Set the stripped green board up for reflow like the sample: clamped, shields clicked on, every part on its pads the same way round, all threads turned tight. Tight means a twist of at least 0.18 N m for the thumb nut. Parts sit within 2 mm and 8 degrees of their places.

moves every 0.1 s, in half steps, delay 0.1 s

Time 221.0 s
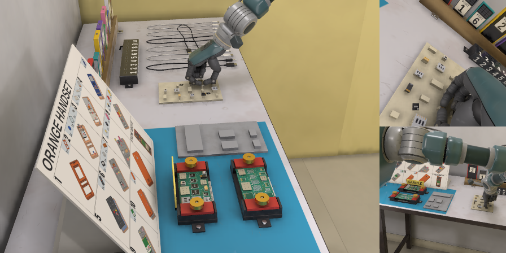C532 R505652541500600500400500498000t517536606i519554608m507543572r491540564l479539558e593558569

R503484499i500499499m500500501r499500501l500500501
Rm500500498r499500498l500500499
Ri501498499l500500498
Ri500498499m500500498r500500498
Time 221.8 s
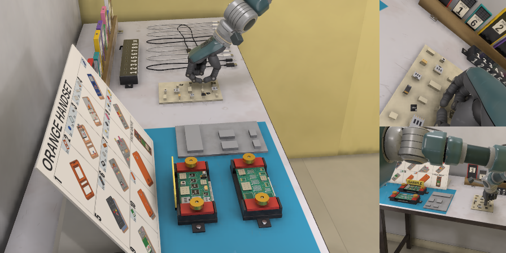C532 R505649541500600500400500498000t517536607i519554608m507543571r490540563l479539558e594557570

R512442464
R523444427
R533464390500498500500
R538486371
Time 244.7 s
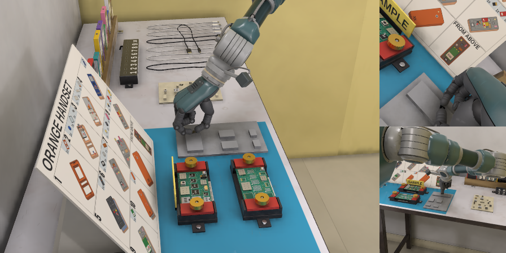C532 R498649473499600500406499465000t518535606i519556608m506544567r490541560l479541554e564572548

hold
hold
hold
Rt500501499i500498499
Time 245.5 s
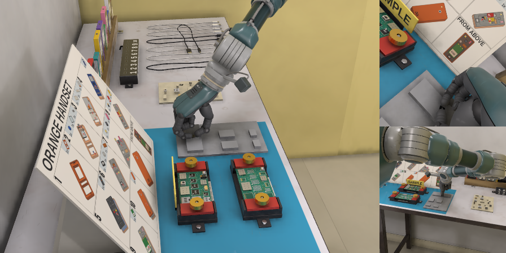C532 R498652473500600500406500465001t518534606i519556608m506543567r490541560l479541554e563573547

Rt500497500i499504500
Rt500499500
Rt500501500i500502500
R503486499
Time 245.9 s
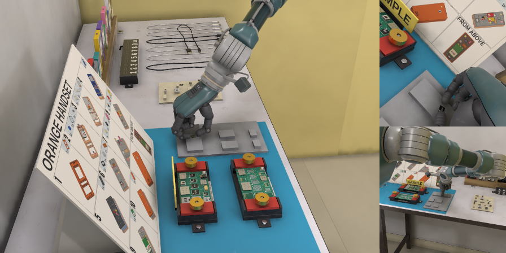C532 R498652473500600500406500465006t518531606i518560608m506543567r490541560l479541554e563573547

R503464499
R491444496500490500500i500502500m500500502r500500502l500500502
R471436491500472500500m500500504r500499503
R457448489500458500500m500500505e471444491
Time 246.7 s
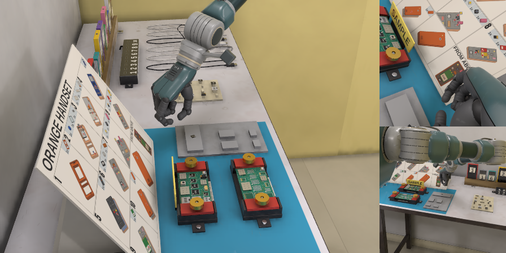C532 R486640472500600500426500433006t518532606i518562608m506543573r490540565l478540558e557561545

R512510498501438503500r500500501e503536493
R533516503502432501500e514556497
R542520504500422500500l501499501
R546524503500414500500
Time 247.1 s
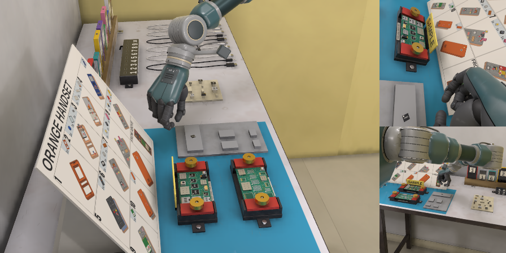C532 R488642472500600500461500408006t518532606i518562608m506543574r490540566l478540558e556566542

R545522501499414502500
R540520501499422502500
R532514500500438500500
R522510500502458501500
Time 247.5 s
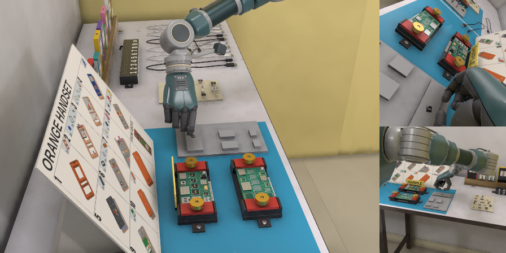C532 R496647472500600499516499401006t518532606i518562608m506543574r490540566l479539559e555574538

R513504501502478501500
hold
hold
hold
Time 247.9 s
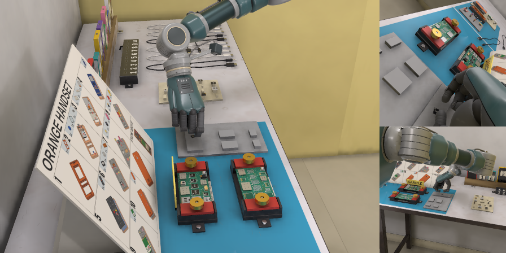C532 R498648473500600499530499404006t518532606i518562608m506543574r490540566l479539559e554575535

hold
R501500498
hold
R501500498
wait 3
R502510501500494500500
R500520500498490499500
R500524500498490499500
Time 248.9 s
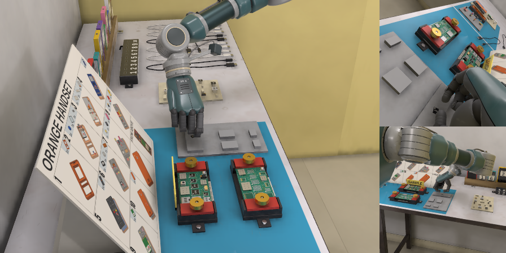C532 R498648473500600499530499405006t518532606i518562608m506543574r490540566l479539559e554575534

R501518498498494499500e493508484
Re495500491
R503502499
hold
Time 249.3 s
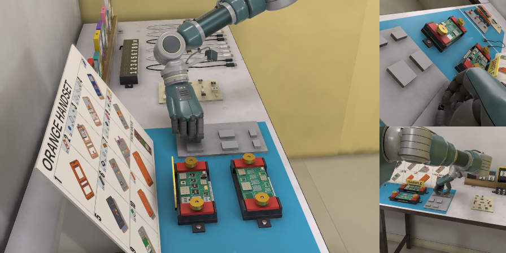C532 R498652473501600498535498406005t518532606i518562608m506543574r490540566l479539559e552577532

hold
R503502499i499500500
hold
Rt499500501
R503502499
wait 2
Rt500499501
R503500499t500502501i500498501
Rt500504500i500496500
Ri500495500
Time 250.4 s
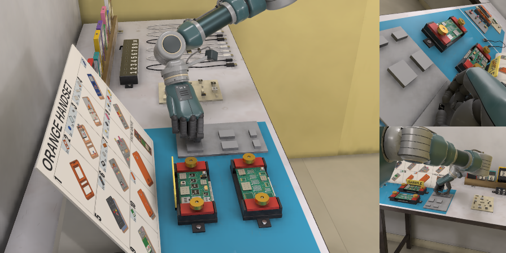C532 R498652473501600498535498406004t517534607i518561608m506543574r490540566l479539559e552577531

Rt500503500i501495500
Ri500495500
Rt500498500i500499500
Rt500500498i500498498m500500498r500500498l500500499
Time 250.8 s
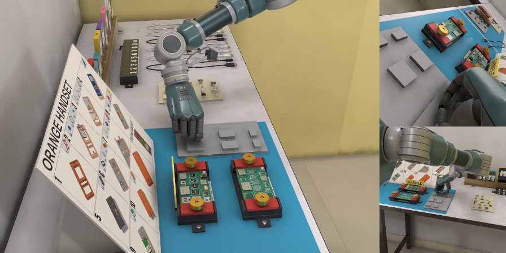C532 R498652473501600498535498406000t517536607i518557608m506543574r490540566l479539559e552577532

Rm500500497r500500497l500500497
Rt501503499i501497499m500500497
Rm500500497r500500497l501500498
Rm500500497r500500497l501501498
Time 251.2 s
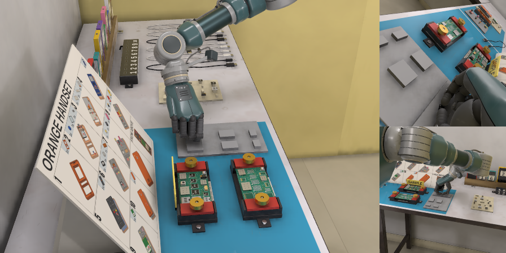C532 R498652473501600498535498406000t518535606i519556607m506543571r490540563l479540557e552577531

R503492499m500500497l500501498
R503484499m500500497r500501498
hold
hold
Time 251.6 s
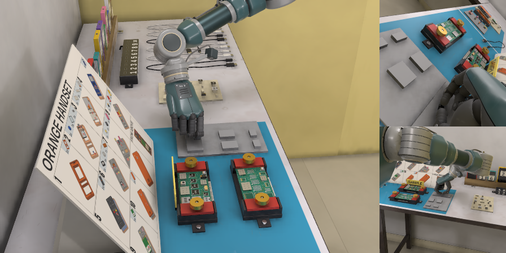C532 R498650473501600498535498406000t518535606i519556608m506543567r490540560l478541554e553576532

Ri500497499m500501500r500501499l500500499
hold
hold
R503476499
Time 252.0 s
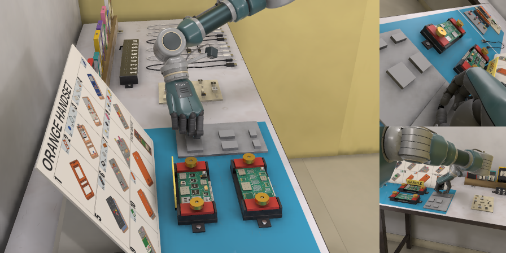C532 R498650473501600498535498406000t518535606i519556608m506544567r490542559l478541554e553576532

R504454495500504500500i500498499
R506440481500522500500t500502499m500500501r500500501l501500501
R511444461500542500500
R515462441500564500500m500500502e518476537
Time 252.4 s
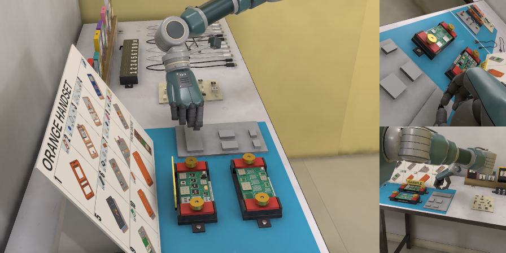C532 R498642471501600498526498403000t518535606i519556608m506544567r490542560l479540554e554573535

R519484430502576501500r500500501l500499501e515474532
R519498430500576500500e506478517
R516498438498568499500m500500501r500499501l500500501
R516498444498562499500e498496499
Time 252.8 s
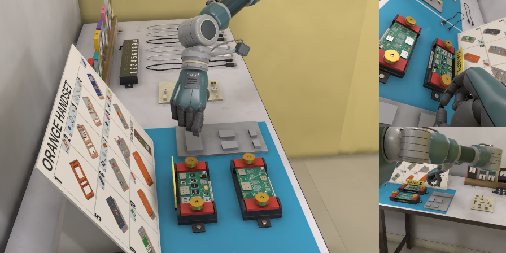C532 R501639458500600499477499403000t518535606i519556608m506544568r490541561l479540555e556568541

R520500445500560500500e501524492
R522500444500560500500t500501499m500500501e509558484
R524500445500564500500r500500501e515584474
R534500442500574500500l500500501e517600457
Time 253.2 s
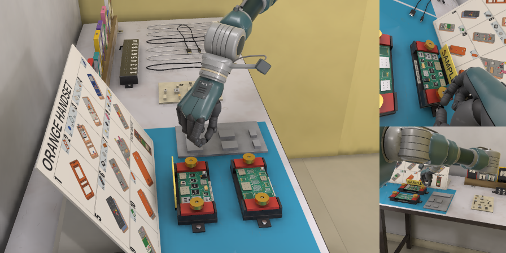C532 R505639447500600499440499420000t518535606i519556608m507544569r490541561l479540556e556572540

R551500443500584500500e512596442
R573500447502590501500e507584429
R588504457502586501500e505576422
R591520467502576501500e513572423
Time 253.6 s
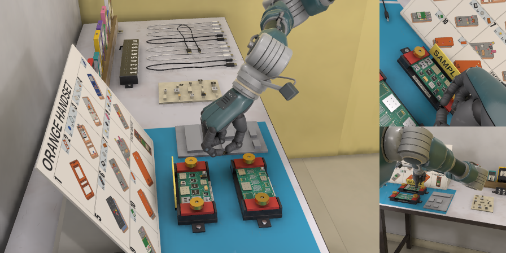C532 R516638437500600499406500465000t518535606i519556608m507544570r490541562l478540556e559590529

R578536477502558501500e520564435
R548544487503534499500e518544460
R521542496503514499500e513524484
R504526500
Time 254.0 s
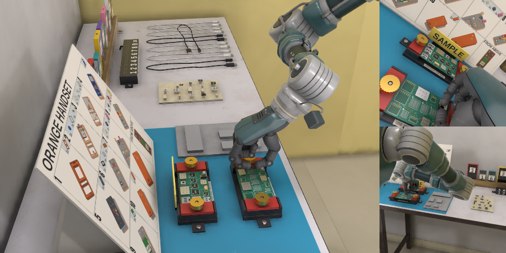C532 R529645433499600500400499499000t518535606i519556608m507544570r490541562l478540556e562603517

R503510499500500500500
hold
hold
R503506499500502500500
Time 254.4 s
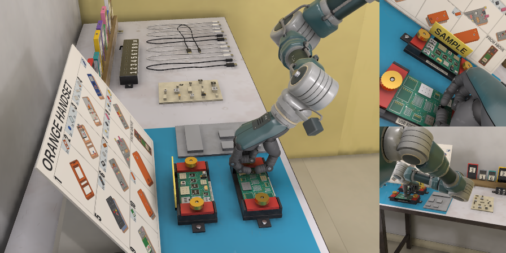C532 R529647433499600500400499499000t518535606i519556608m507544570r490541562l478540556e563604516

R503514499500504500500
R503512497
R503504497
hold
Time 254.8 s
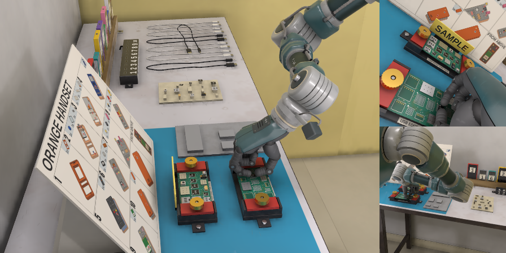C532 R529649433500600500400500501000t518535606i519556608m507544570r490541562l478540556e564605516

hold
Rt500501500i500499500
Rt500501500i500499500
Rt500499500i500501500
Rt500498500i500502500
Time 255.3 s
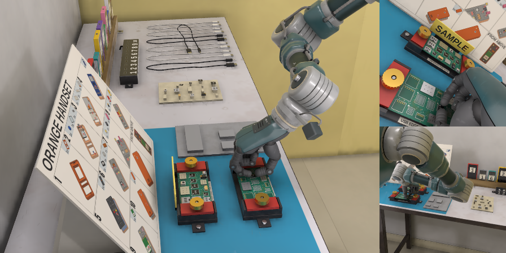C532 R529649433500600500400500501000t518535606i519556608m507544570r490541562l478540556e564605516

hold
Rt500499500i500503500m500500502r500500502l500500501
R501494498t500501500l500500502
R503482499m500499503
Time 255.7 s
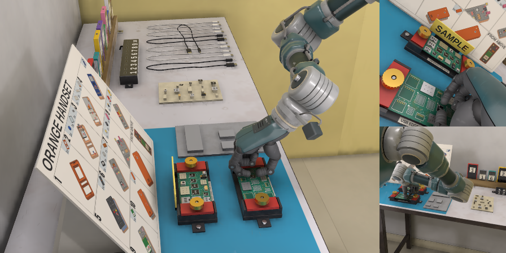C532 R529649433500600500400500501003t518533606i519559608m507544571r490541563l478540557e564605516

R503478499m500500503r500500502
R503486499
Rl501499501
hold
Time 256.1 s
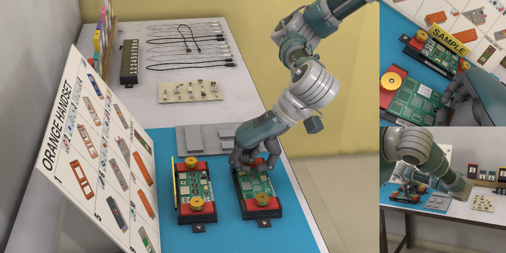C532 R529646433500600500400500501003t518534606i519560608m507544574r491541566l479540559e563604516

hold
R501474498
R500450504500498500500t500497500i499503499
R489438532501488498500t499492500i498508499e486462542
R478448571503476493500t499487501i498513500e496442587
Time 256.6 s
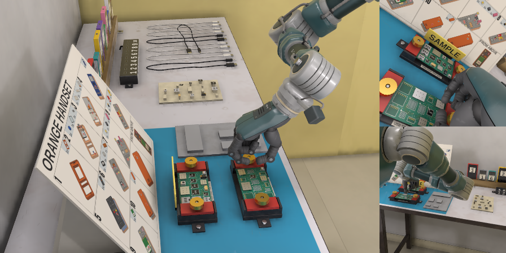C532 R529640434500600499400500500005t518533606i518561608m507544574r491541566l479539559e562603516

R465464609502464490500t497484502i498516501e520426628
R462484629503456488500t497485508i498517509e543418642
R459496636503454488500t498485514i499517517e556414634
R458498634503454488500t500486515i499510515e559414612
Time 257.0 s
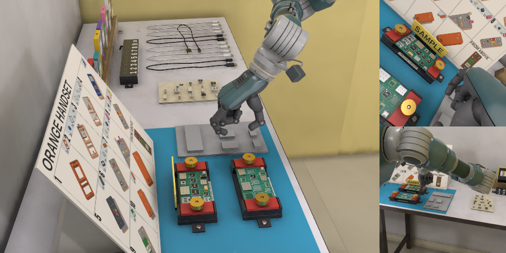C532 R522634456507600502404507474033t515515612i515581614m507544574r491541566l479539559e565590538

R458498634504454489500t501490509e557420589
R458498634506454490500t502495504i500502502e549430567
R458500634508454490500t501498501i500503500e539442548
R459500635508452490500t499499500
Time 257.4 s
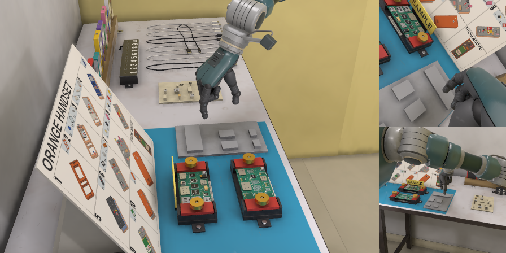C532 R513634483513599509417516446050t516503624i515590626m507544574r491541566l479539559e576574557

R459500635508452490500
R459498635510452491500
R460498633512452492500
R463498632512452492500
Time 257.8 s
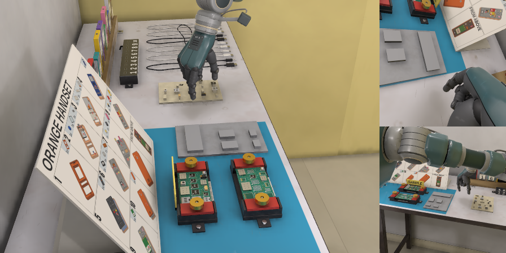C532 R504634511515597519440524424051t515502624i515592625m507544574r491541566l479539559e580567562

R463500632511452494500
R463500632512454496500
R465502622512456496500
R470508607512460496500
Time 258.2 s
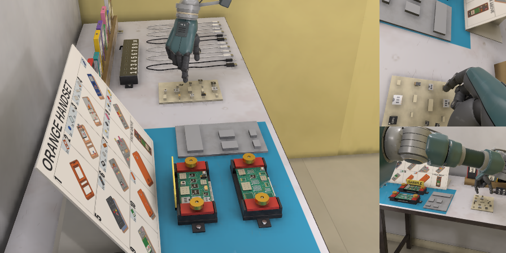C532 R496634539511595530467532411051t515502624i515592625m507544574r491541566l479539559e576567559

R481520574509472499500
R489530543506484500500
R498522516
R501508503
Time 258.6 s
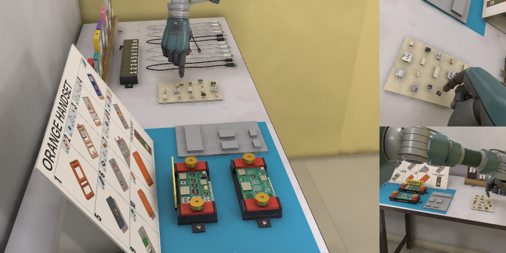C532 R492639553507593536483536408051t515502624i515592625m507544574r491541566l479539559e569569554

hold
R503498497502500501500
R503500499
hold
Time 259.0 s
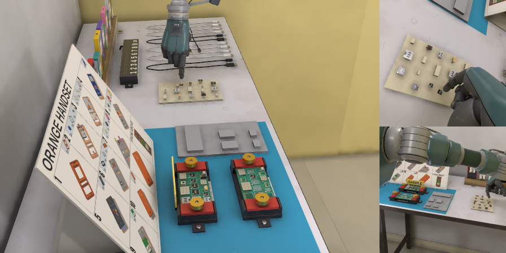C532 R492639553507593537484537409051t515502624i515592625m507544574r491541566l479539559e569569553

hold
R503512499
R503524499
R503530499e487508489
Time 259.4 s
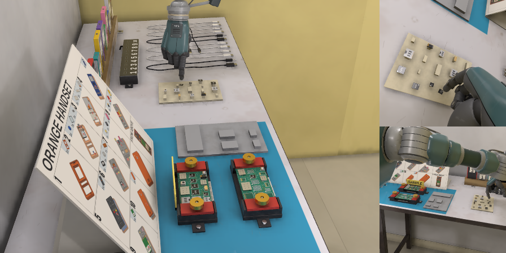C532 R492641553507593537484537409051t515502624i515592625m507544574r491541566l479539559e568570553

R501524498
hold
hold
R503500499
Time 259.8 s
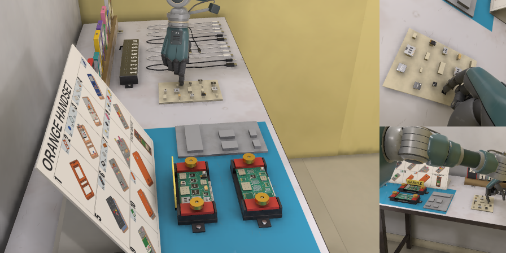C532 R492645553507593537484537409051t515502624i515591625m507544574r491541566l479539559e567571552

hold
hold
hold
R503502497
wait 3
R504500500i500502500
hold
R505500504i501503500
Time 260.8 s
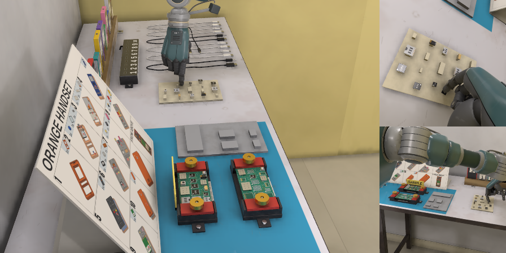C532 R492645553506593536484537408051t515502624i515591625m507544574r491541566l479539559e567571552

R506500507
R504500510
R506502511
R506502511
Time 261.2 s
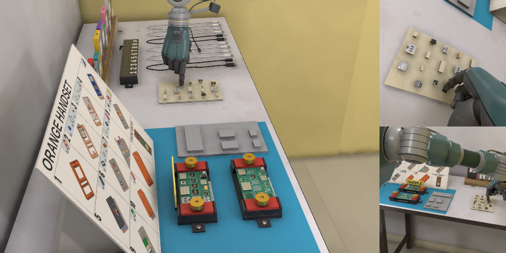C532 R492645554506593536483537408053t515502624i515595625m507544574r491541566l479539559e567571552

R506500511i500497500
R506492507i500495500
R504480500i500495500
R502466494
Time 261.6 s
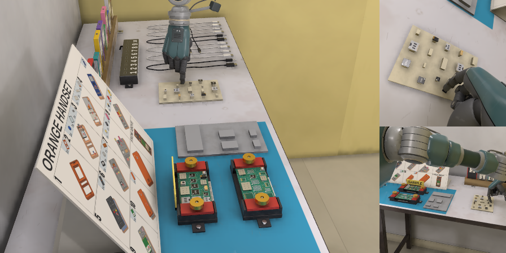C532 R492645556507593536484537409051t515502624i515593625m507544574r491541566l479539559e568571552

R502462494
R503474499
Ri500501500
hold
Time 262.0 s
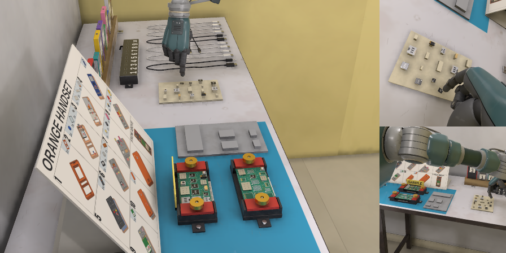C532 R492639556506593537484537409051t515502624i515591625m507544574r491541566l479539559e569568554

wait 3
R503498497
R503496497
hold
R503498497
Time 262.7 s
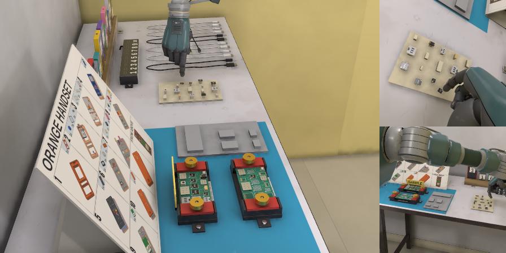C532 R492639556507593537484537409051t515502624i515592625m507544574r491541566l479539559e569568554

hold
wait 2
R501498496497512501500t501504497i500492492
R500498494492530503500t501509491i501487484
R497504490485550505500t501513483i501488484
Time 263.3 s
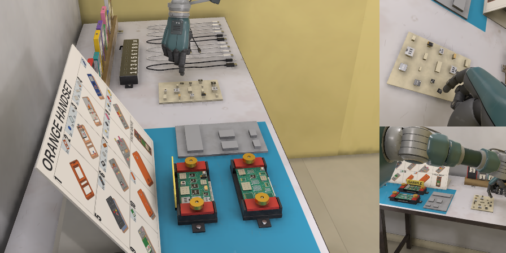C532 R492639555508593535479536409045t515505623i515586621m507544574r491541566l479539559e569568554

R496510488482566508500t500510485i501490490
R496516488480580512500t500510491i501490497
R497518486481586516500t501510497i501490500e553500534
R497518486483588521500t501512499i501490500e556492537
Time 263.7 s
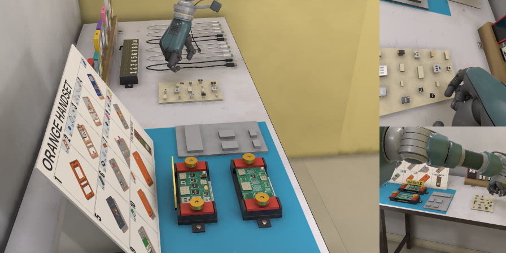C532 R491642553515597518437523426024t516519607i517571608m507544574r491541566l479539559e575570558

R498518484485588522500t501509500i500495500
R500516483489578522500i501496500
R500514483493568519500t500504500i500498500
R500514485496554516500t500495499i501497499m500500499r500500499
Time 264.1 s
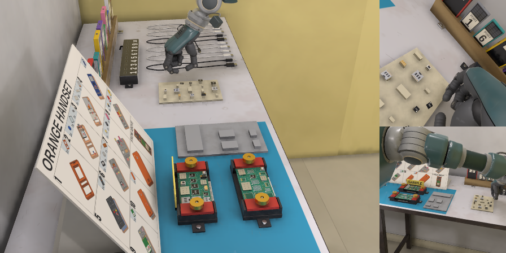C532 R490646550507600503404507471009t517530607i518564608m507544574r491541566l479539559e586568564

R501514487497542512500t500495500i500499500m499500500r499500500
R501508492497526507500t501501500
R501502496499512504500t500502500i500499500m500500499
Rt500500499i499500500m500500501
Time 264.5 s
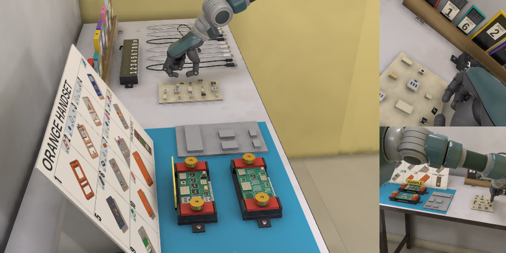C532 R490648548500600500400500496010t518528607i518562608m506544574r490540566l479539559e589567566

Rt500501500i499500500
Rt500502500i500499500m500500499r500500499l500500499
R503498497i500501500m500500501r500500501l500500501
Rt500501500m500500501
Rt500501500i500501500m500500501r500500501l500500501
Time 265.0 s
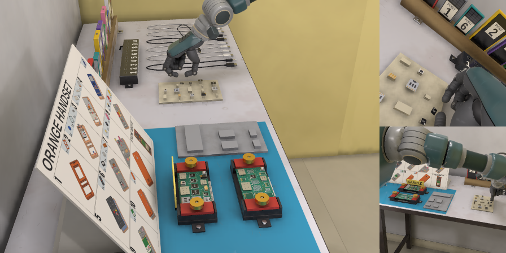C532 R490648548500600500400500497008t517530606i518562608m506544574r490540566l479539559e589567566

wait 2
R503512499499500502500
R503526499
R503534497501500503500
R503526499501500503500
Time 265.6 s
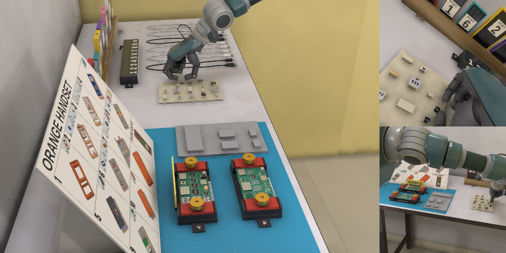C532 R490652548499600500400499497007t517531606i518563608m506544574r490540566l478539560e588569565

R503514497
hold
R503502497
Ri500499500
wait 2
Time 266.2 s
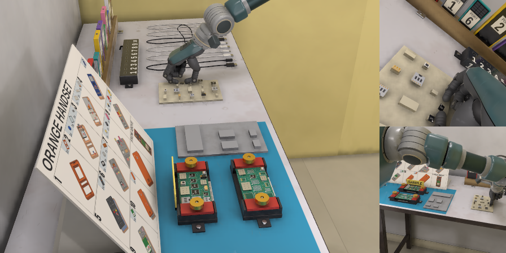C532 R490654548498600500400498497007t517531606i518563608m506544574r490540566l478539560e588570565

R503504497
Rt500500501
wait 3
R503506499
hold
hold
R503502497
R503500497t500502501i500497501
Rt500505500i500495500
R503500499
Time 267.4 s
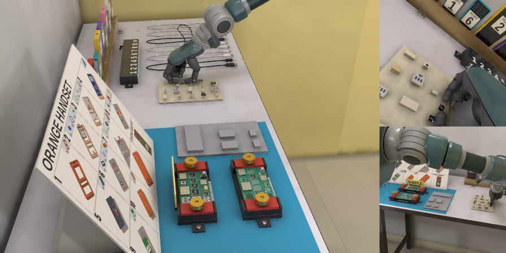C532 R490654548498600500400498497007t517531606i518562608m506544574r490540566l478539560e588570565

Ri501495500
Ri500495500
Rt500501500
R505500498t500499499i500498499m500500499r500500499l501500499
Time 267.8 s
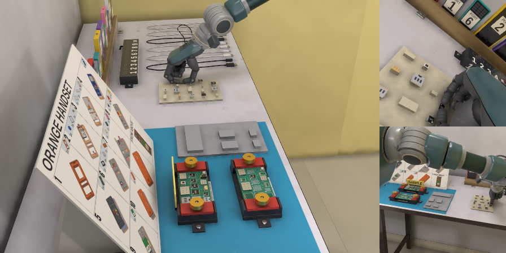C532 R489654548498600500400498497000t517535606i518558608m506544574r490540566l478539560e588570565

Rt501501498i501498498m500500497r500500497l501500497
hold
Rt501503499i501497499m500500497r500500497l501500497
Rm500500497r500500497l500500497
